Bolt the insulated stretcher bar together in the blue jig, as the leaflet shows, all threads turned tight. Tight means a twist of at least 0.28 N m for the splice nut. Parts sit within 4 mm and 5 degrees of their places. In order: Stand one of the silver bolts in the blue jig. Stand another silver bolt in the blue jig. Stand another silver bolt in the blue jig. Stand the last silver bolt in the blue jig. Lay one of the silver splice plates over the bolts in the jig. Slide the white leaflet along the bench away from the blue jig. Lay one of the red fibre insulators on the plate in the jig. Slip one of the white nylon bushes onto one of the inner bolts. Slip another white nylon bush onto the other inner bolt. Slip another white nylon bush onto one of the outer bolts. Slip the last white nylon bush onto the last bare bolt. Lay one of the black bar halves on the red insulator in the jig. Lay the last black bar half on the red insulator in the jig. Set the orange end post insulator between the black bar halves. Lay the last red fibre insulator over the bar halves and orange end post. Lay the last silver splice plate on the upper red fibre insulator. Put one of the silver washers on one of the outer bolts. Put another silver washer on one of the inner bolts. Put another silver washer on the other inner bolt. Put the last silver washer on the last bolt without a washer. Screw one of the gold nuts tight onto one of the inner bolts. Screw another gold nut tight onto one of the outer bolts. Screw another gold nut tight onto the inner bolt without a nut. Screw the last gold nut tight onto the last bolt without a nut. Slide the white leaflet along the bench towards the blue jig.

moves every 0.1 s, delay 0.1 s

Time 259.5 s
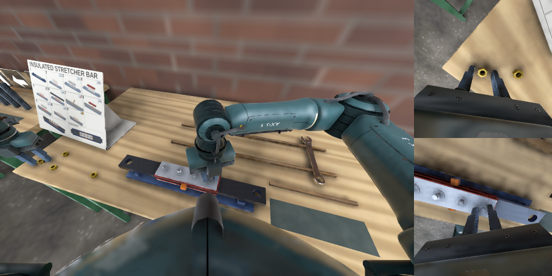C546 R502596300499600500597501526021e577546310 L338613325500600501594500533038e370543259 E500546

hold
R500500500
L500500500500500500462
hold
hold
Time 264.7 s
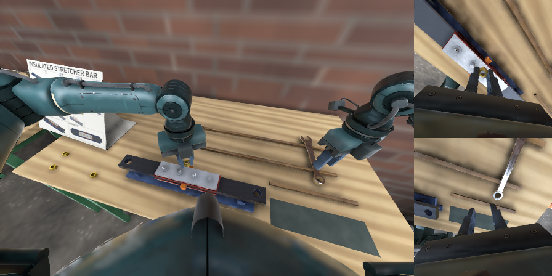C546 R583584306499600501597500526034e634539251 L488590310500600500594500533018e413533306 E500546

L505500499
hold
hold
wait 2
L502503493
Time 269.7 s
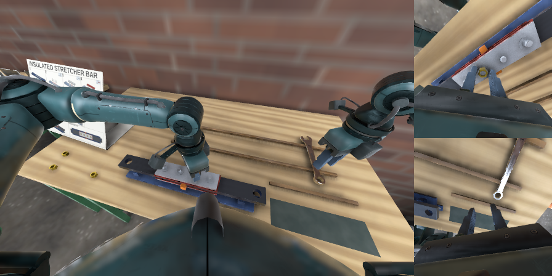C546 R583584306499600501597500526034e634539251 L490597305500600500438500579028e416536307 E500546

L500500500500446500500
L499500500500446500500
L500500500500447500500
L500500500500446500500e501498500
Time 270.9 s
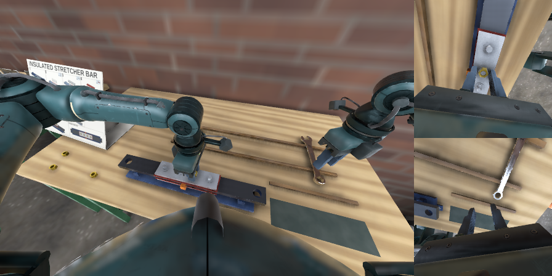C546 R583584306499600501597500526034e634539251 L490596305500600500504500400028e416536307 E500546

L500500500500446500500e500497500
L500500500500446500500
L500500500500446500500
L500500500500446500500
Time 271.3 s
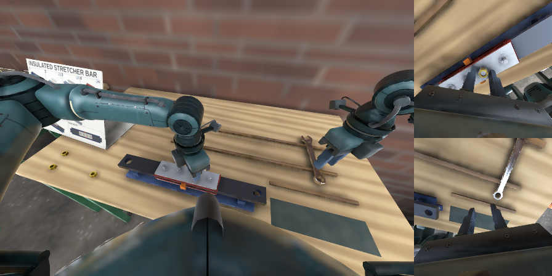C546 R583583306499600501597500526034e634539251 L490596305500600500575500434028e416535307 E500546

L500500500500446500500
L500500500500446499500
L500500500500446499500e499498500
Re500497500 L500500500500447500500
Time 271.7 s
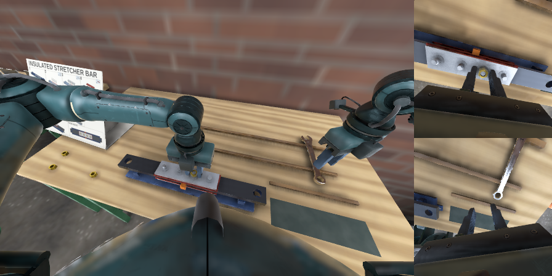C546 R583585306499600501597501526034e634539251 L490597305500600500600500499028e416537307 E500546

L500501500500447500500e500499500
L500501500500450500500
L500499500500468500500
L500500500500489500500
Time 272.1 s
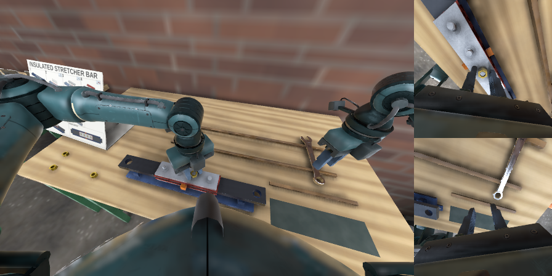C546 R583584306499600501597500526034e634539251 L490597305500600500579500561028e416537307 E500546

hold
L500500500500500500472
hold
hold
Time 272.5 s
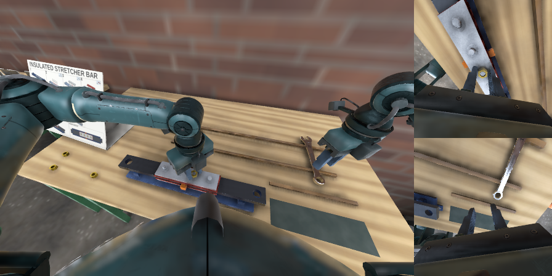C546 R583584306499600501597500526034e634539251 L490597305500600500578500562018e416537307 E500546

hold
hold
hold
L500500500500523500500
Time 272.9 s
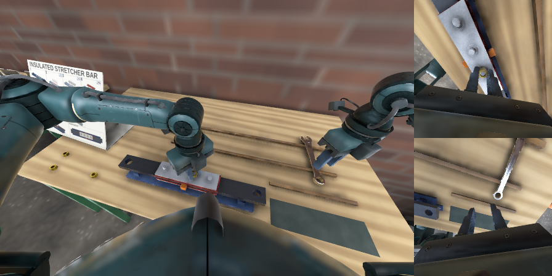C546 R583584306499600501597500526034e634539251 L490597305500600500581500559018e416537307 E500546

L500500500500545500500
L500500500500553500500
L500500500500553500500e502497500
L500500500500554500500
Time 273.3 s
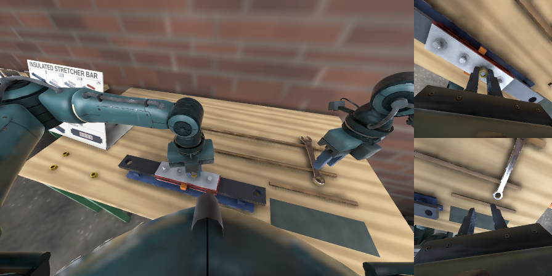C546 R583584306499600501597500526034e634539251 L490597305500600500600500495018e416537307 E500546

L500500500500554500500
L500500500500554500500
L500500500500553501500
L500500500500554501500e502497501
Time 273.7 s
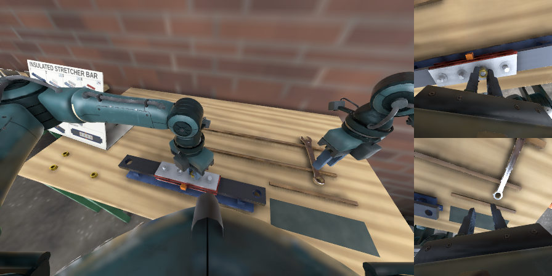C546 R583584306499600501597500526034e634539251 L490597305500600500565500424018e416537307 E500546

Re500500500 L499500500500554500500
L499500501500554500500
L499500501500554501500e501498500
Re500499500 L499500501500554501500
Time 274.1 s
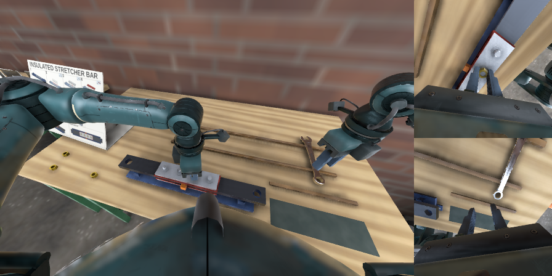C546 R583584306499600501597501526034e634539251 L490597305500600499490499400018e416536307 E500546

L499500501501554500500
L499500501501554500500
L499500501501553500500
L500500501500554501500
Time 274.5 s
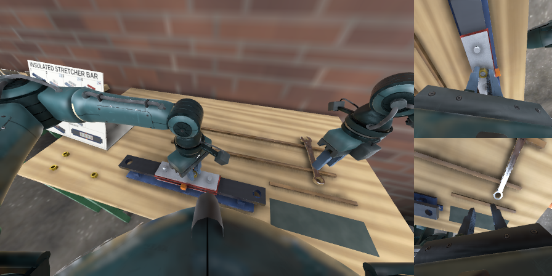C546 R583585306499600501597500526034e634539251 L490597305500600499416500446018e416537307 E500546

L500500501500554501500
L500500501501554500500
L500500501501553499500
L500500502500553500500e500497500
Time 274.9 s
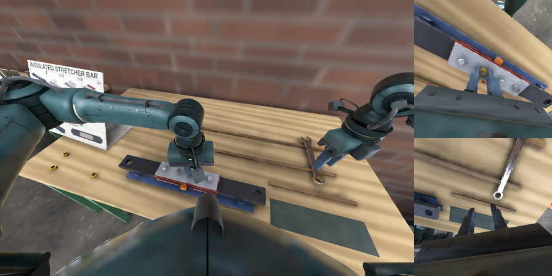C546 R583585306499600501597500526034e634539251 L490597305500600499401500514018e416538307 E500546

L500500502500553500500
L500500501501554500500
L500500501501553500500
L501500501500554500500
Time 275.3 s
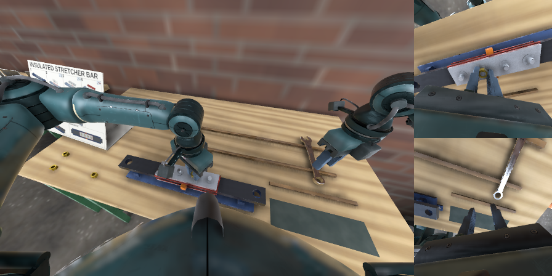C546 R583585306499600501597500526034e634539251 L490598305500600499450500586018e416537307 E500546

L501500501500550500510e499497500
L501500501500531500500
L500500500500512500500
hold
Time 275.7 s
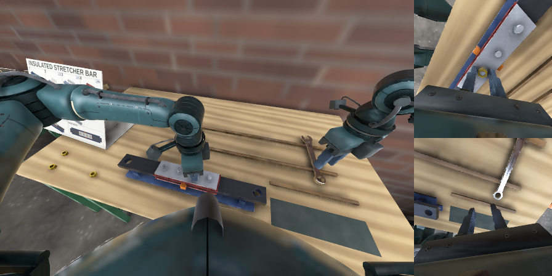C546 R583583306499600501597500526034e634539251 L490596305500600499486500599028e416535307 E500546

L500500500500496500500
L500500500500477500500
L500500500500457500500
L500500500500448500500
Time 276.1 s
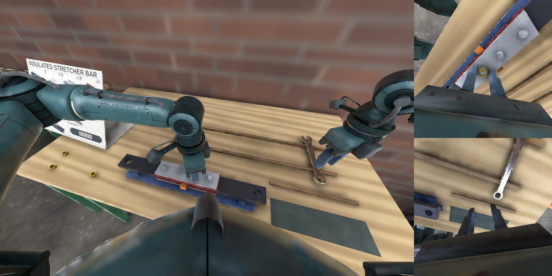C546 R583583306499600501597500526034e634539251 L490596305500600499446500584028e416536307 E500546

L500500500500446500500
L500500500500446500500e500498500
L500500500501447500500
L500500500501446500500
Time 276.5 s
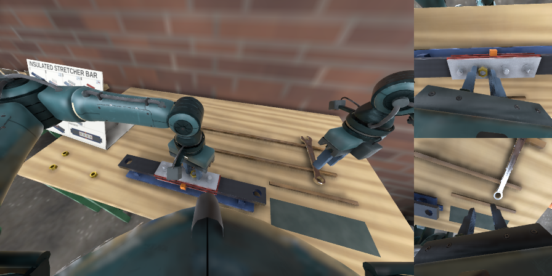C546 R583584306499600501597500526034e634539251 L490597305500600500405500530028e416537307 E500546

L500501499500446500500
L500500500500447500500e500499500
L500500500500446500500
L500500500500445500500
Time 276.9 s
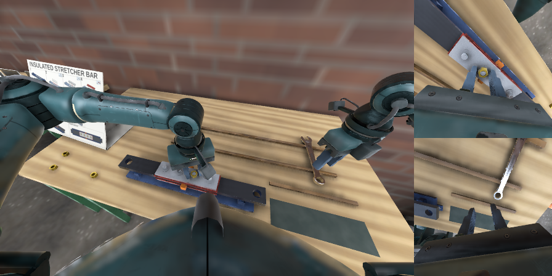C546 R583584306499600501597500526034e634539251 L490597305500600500418500442028e416537307 E500546

L500500500500446500500
L500500500500447500500e500498500
L500500500500447500500
L500500500500447500500
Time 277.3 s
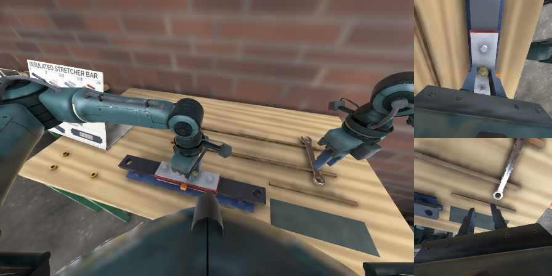C546 R583585306499600501597500526034e634539251 L490598305500600500484500401028e416537307 E500546

L500500500500446500500
L500500500500446500500e501498500
L500500500500446500500
L500500500500446500500
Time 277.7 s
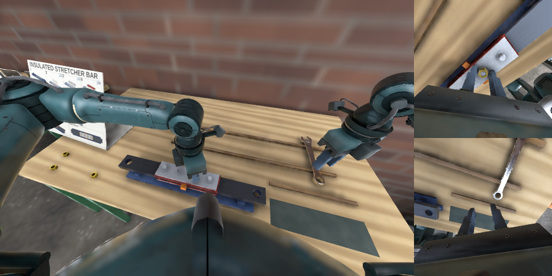C546 R583585306499600501597500526034e634539251 L490598305500600500552500415028e416537307 E500546

L500500500500446500500
L500500500500447500500e501498500
L500500500500447500500
L500500500500446500500
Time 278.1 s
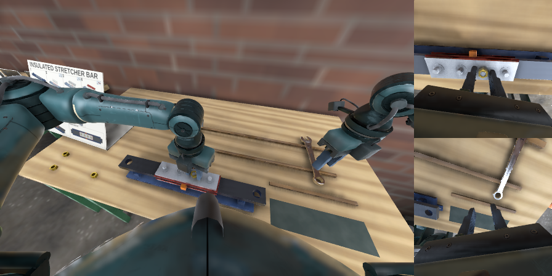C546 R583585306499600501597500526034e634539251 L490598305500600500598500479028e416537307 E500546

L500500500500446500500
L500500501500446500500e501499500
L500500500500450500500
L500500500501469500500
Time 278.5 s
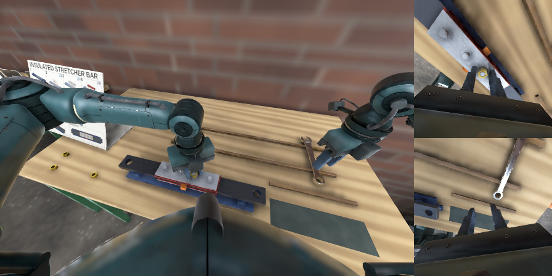C546 R583585306499600501597500526034e634539251 L490598305500600500581500559028e416537307 E500546

hold
L500500500500499500500
L500500500500500500472
hold
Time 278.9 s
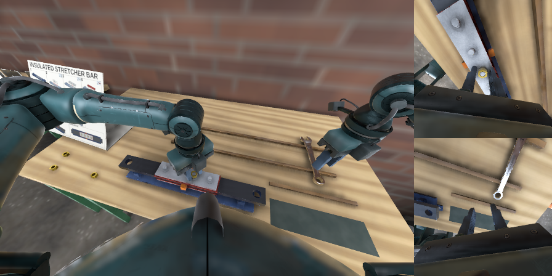C546 R583585306499600501597500526034e634539251 L490598305500600500578500562022e416537307 E500546

hold
hold
hold
hold
L501500500500522500500
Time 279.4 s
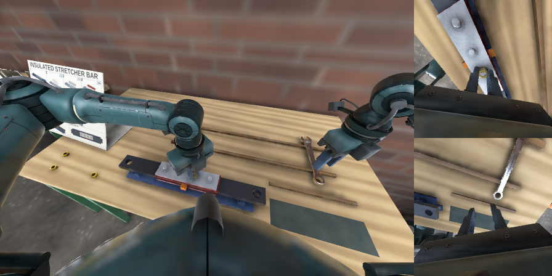C546 R583585306499600501597500526034e634539251 L490598305500600500579500562018e416537307 E500546

L501500500500545500500
L501500500499554500500
L500500500499554500500e500499500
L500500500500553500500
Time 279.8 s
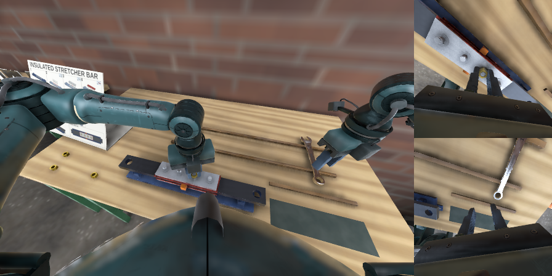C546 R583585306499600501597500526034e634539251 L490598305500600500600500504018e416538307 E500546

L500500500500553500500
L500500500500554500500
L500500500500554500500
L499500500500554501500e500496500
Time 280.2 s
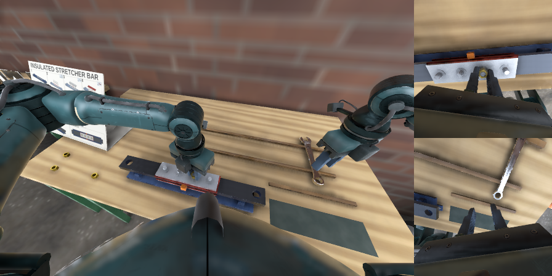C546 R583586306499600501597500526034e634539251 L490599305500600500572500431018e416539307 E500546

L499500500500554501500
L499500501500554501500
L499500501500554500500
L499500501501553500500
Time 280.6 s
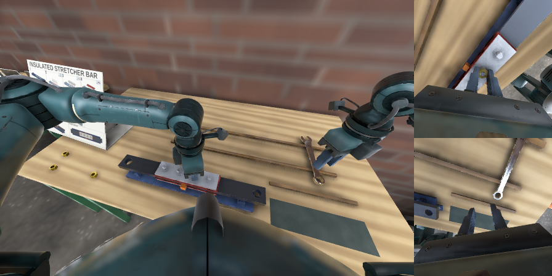C546 R583584306499600501597501526034e634539251 L490598305500600499500499400018e416537307 E500546

L499500501501553501500e501497501
Re500500500 L499500501501553501500
L499500501501554500500e502498500
L499500502500554500500
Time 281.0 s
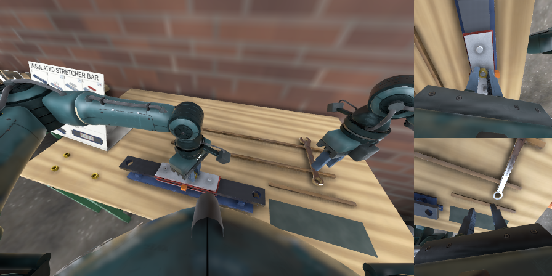C546 R583585306499600501597500526034e634539251 L490598305500600499428500430018e416538308 E500546

L500500502500554500500
L500500502501554500500
L500500502501554500500
L500500502501553500500
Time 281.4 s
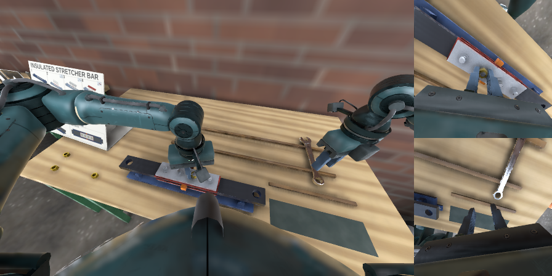C546 R583585306499600501597500526034e634540251 L490599305500600499400500504018e416538308 E500546

L500500502501553500500e501495500
L500500502501553500500
L501500502501554500500
L501500502500554499500
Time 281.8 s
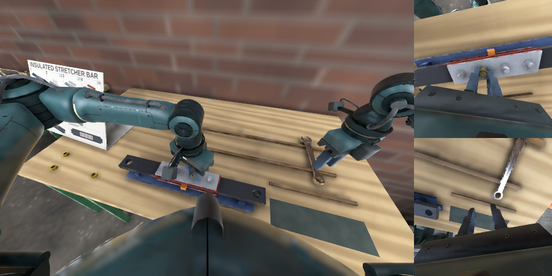C546 R583584306499600501597501526034e634539251 L490598305499600499441500581018e416537308 E500546

L501500501500550499510
L501499501501531500500
L500500500501511500500
L500500500
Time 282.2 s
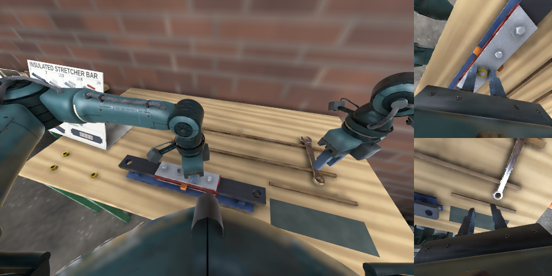C546 R583585306499600501597500526034e634539251 L490598305499600500485500599028e416537307 E500546

L500500500500496500500
L500500500500478500500
L500500500500458500500e500498500
L500500500500448500500
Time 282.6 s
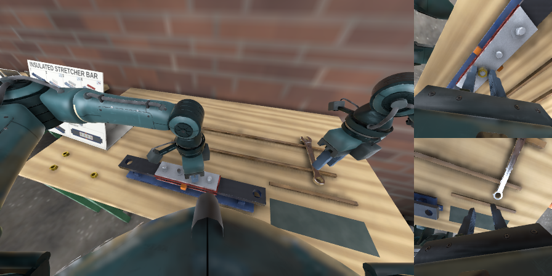C546 R583585306499600501597500526034e634539251 L490598305500600500464500593028e416537307 E500546

L500500500500446500500
L500500500500446500500
L500500500500446500500e500499500
L500500500500446500500
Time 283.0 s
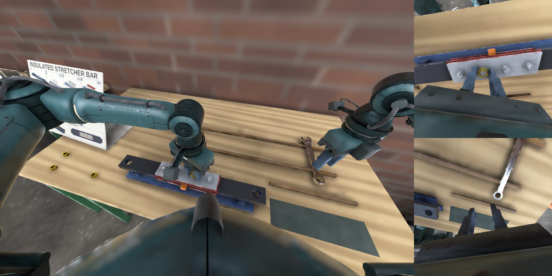C546 R583584306499600501597500526034e634539251 L490598305500600499408500539028e416537307 E500546

L500500500501446500500
L500500500501447500500e501499500
L500500500500446500500
L500500500500446500500
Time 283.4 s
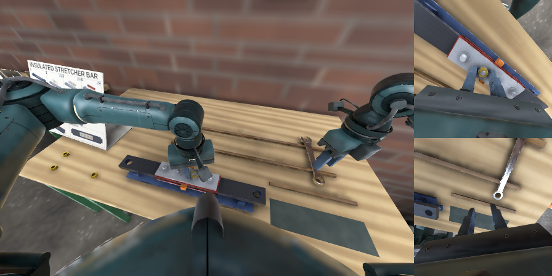C546 R583584306499600501597500526034e634539251 L490598305500600500413500451028e416537307 E500546

L500500500500446500500e500499500
L500500500500447499500
L500500500500447500500
L500500500500446500500
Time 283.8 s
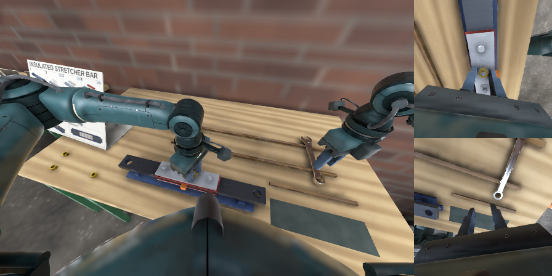C546 R583584306499600501597500526034e634539251 L490598305500600500475500403028e416537307 E500546

L501500500500446500500e500497500
Re500499500 L500500500500446500500
L500499500500447500500e500499500
L500500500500447500500
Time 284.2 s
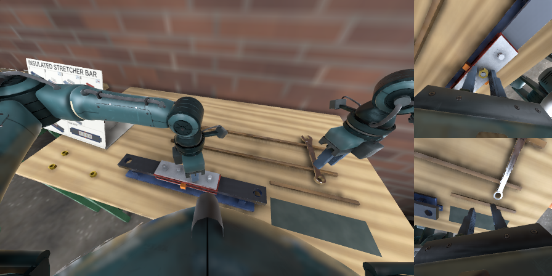C546 R583584306499600501597500526034e634539251 L490597305500600500544500410028e416536307 E500546

L500501500500447500500
L500500500500446500500
L500500500500447500500
L500500500500446500500e499498500
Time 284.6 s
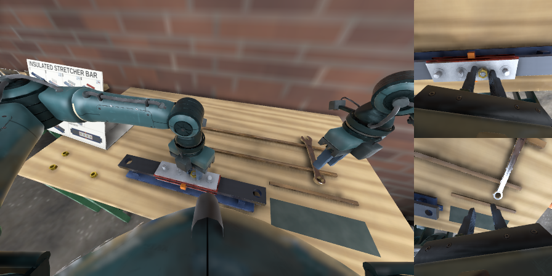C546 R583584306499600501597500526034e634539251 L490597305500600500595500468028e416537307 E500546

L500500500500446500500
L500500500500446500500
L500500500500450500500
L500500500500469500500
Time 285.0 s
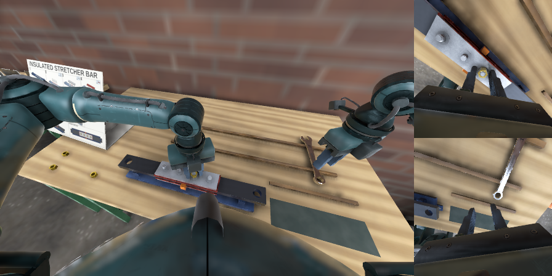C546 R583584306499600501597500526034e634539251 L490597305500600499589501547028e416537307 E500546

L500500500500489500500
hold
L500500500501500500472
hold
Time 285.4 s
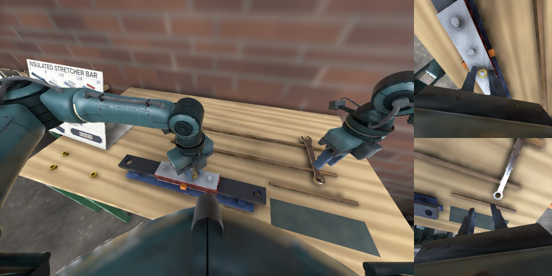C546 R583584306499600501597500526034e634539251 L490597305500600499578501562027e416537307 E500546

hold
hold
hold
hold
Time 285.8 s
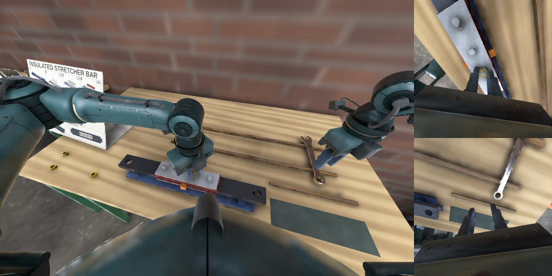C546 R583584306499600501597500526034e634539251 L490597305500600500578500562018e416537308 E500546

L500500501500522500500
L500500501500545500500e501499500
L500500501500553500500
L500500501500553500500
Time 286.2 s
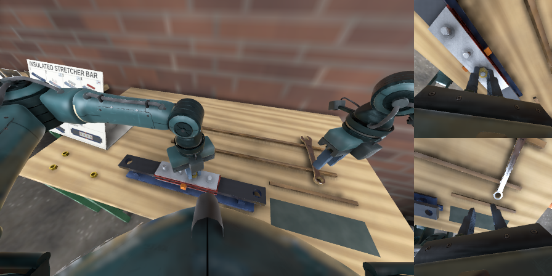C546 R583585306499600501597500526034e634539251 L490598305500600500599500514018e416538308 E500546

L500500501500554500500
L500500501500554500500e501498500
L500500501500553500500
L500500501500554500500
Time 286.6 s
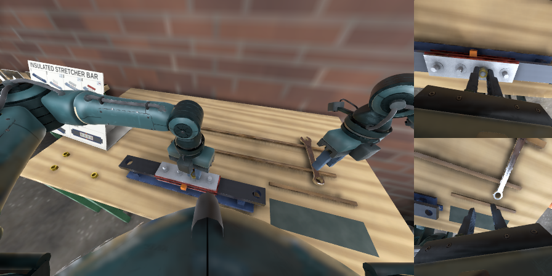C546 R583585306499600501597500526034e634539251 L490599305500600500578499438018e416538307 E500546

L500500501500553500500
L500500501501553500500
L500500501501554500500e502496500
L500500501501553501500
